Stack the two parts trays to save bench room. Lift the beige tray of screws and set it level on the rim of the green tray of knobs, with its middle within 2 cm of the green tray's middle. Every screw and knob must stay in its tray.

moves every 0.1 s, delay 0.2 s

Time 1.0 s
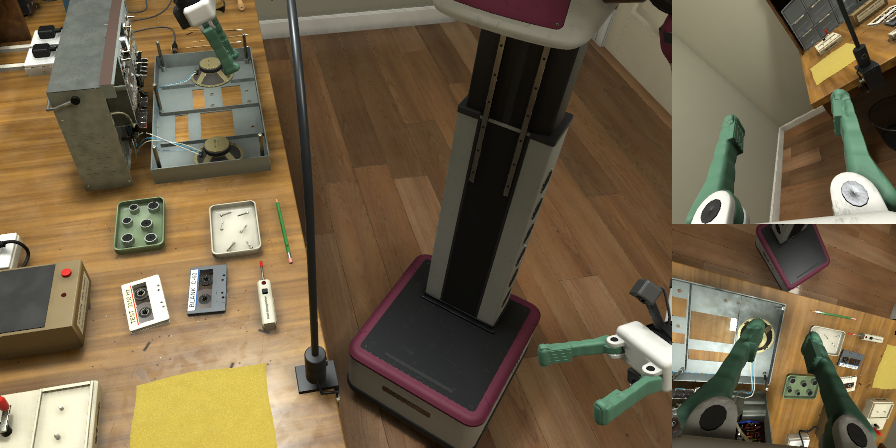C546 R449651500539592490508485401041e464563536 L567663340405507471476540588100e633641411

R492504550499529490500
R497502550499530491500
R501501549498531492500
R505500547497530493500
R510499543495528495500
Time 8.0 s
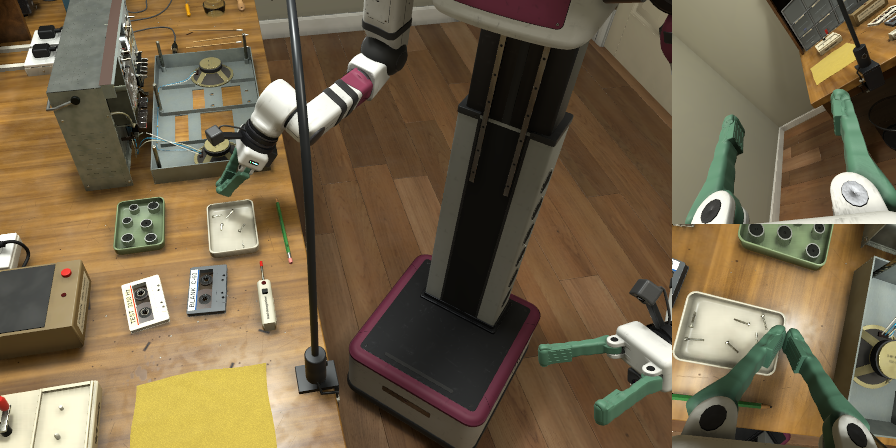C546 R445696460445583490482500598000e521648504 L567663340405507471476540588100e633641411

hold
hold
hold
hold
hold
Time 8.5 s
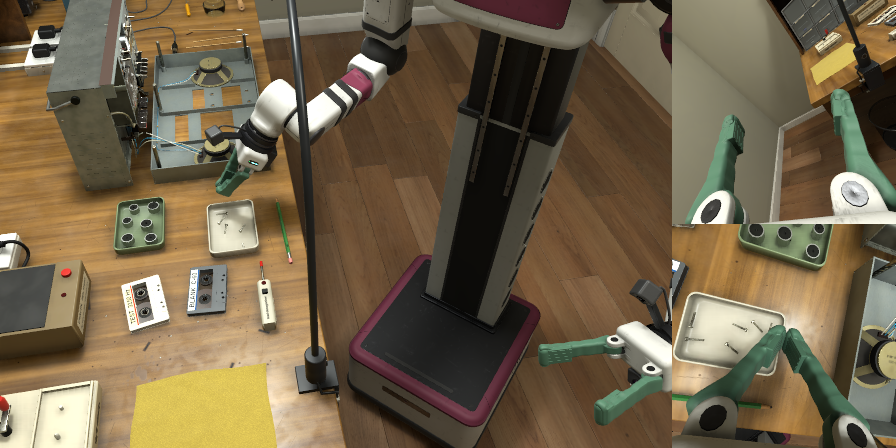C546 R445696460445583490482500598000e521648504 L567663340405507471476540588100e633641411

R500500500500500500515
hold
hold
hold
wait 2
R500501500
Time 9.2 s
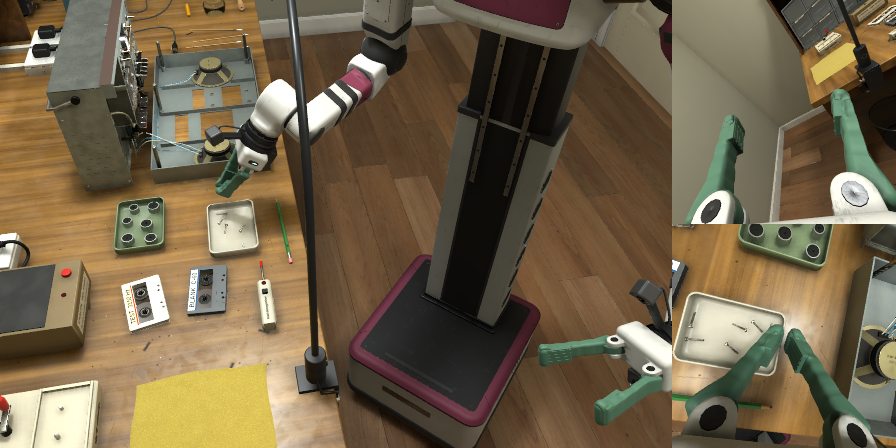C546 R445696460445583490482500598007e521648504 L567663340405507471476540588100e633641411

R502508501
R503515502500499500500
R504518502
R503518501
R502514500
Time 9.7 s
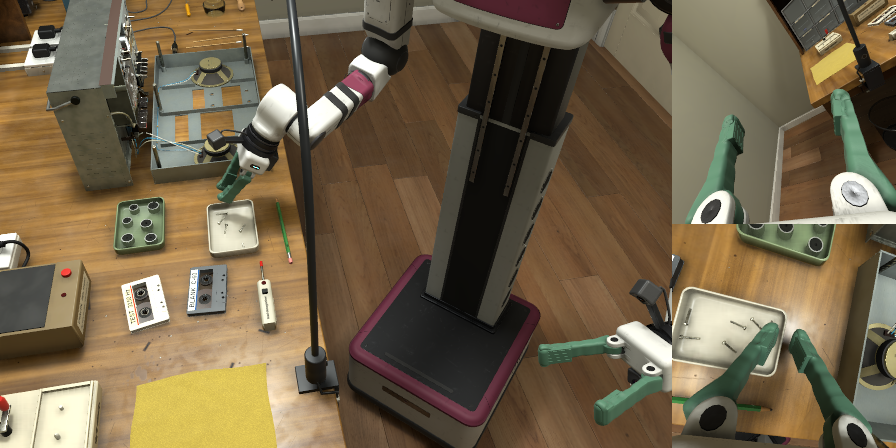C546 R445699461445583490482500598015e522648504 L567663340405507471476540588100e633641411

R501509499
hold
hold
R500501500500500500485
hold
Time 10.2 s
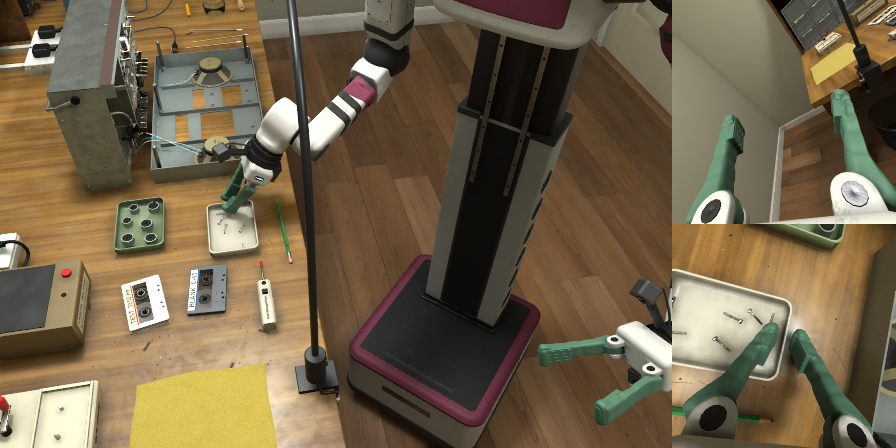C546 R446705461445583490481500598015e522648503 L567663340405507471476540588100e633641411

hold
hold
hold
R500500501
hold
R500500500
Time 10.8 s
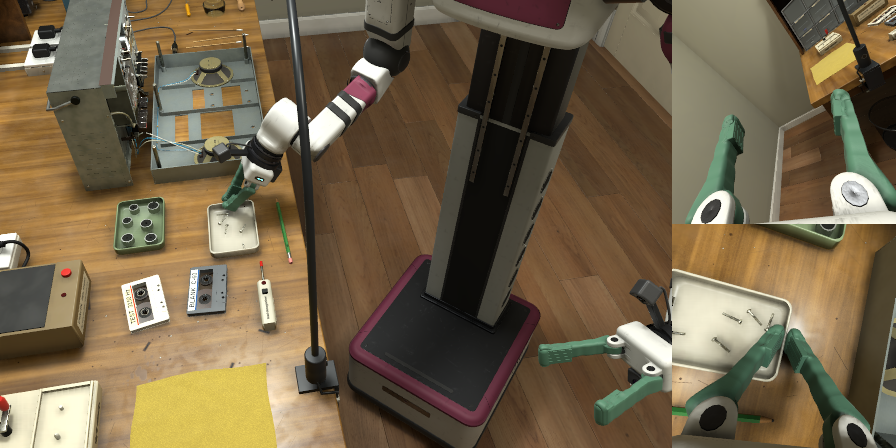C546 R446706461445583489481500598002e523648503 L567663340405507471476540588100e633641411

hold
hold
R500499500
R500497500
R500493500
